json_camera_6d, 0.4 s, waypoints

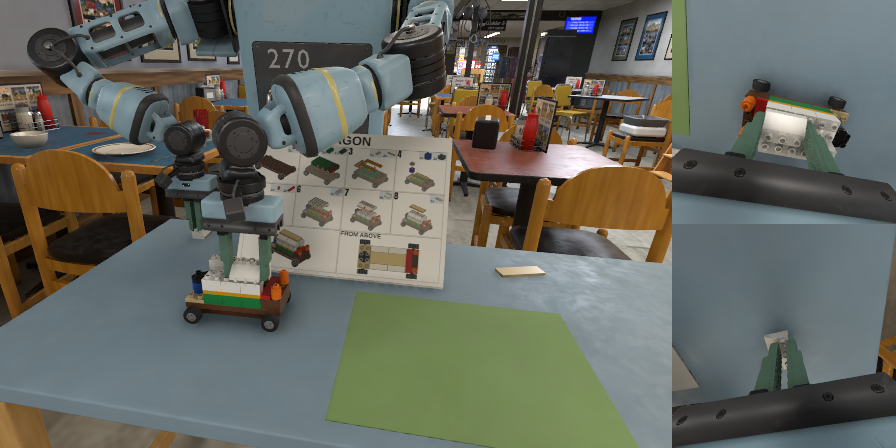R -337 1 966, -1 92 38, -99 -7 12, 9. L -142 73 637, -3 93 38, -99 -8 11, 47. Base. Camera 401, 2 -93 -37
{"right": {"position": [-0.337, 0.001, 0.966], "rotation": [-0.139, 0.379, -0.915, -0.990, -0.066, 0.124], "gripper": 0.009}, "left": {"position": [-0.142, 0.073, 0.637], "rotation": [-0.131, 0.370, -0.920, -0.991, -0.079, 0.110], "gripper": 0.047}, "base": [0.000, 0.000, 0.000]}

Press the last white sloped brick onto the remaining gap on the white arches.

{"right": {"position": [-0.337, 0.002, 0.964], "rotation": [-0.140, 0.379, -0.915, -0.990, -0.066, 0.124], "gripper": 0.000}, "left": {"position": [-0.139, 0.078, 0.638], "rotation": [-0.132, 0.372, -0.919, -0.991, -0.077, 0.111], "gripper": 0.036}, "base": [0.000, 0.000, 0.000]}
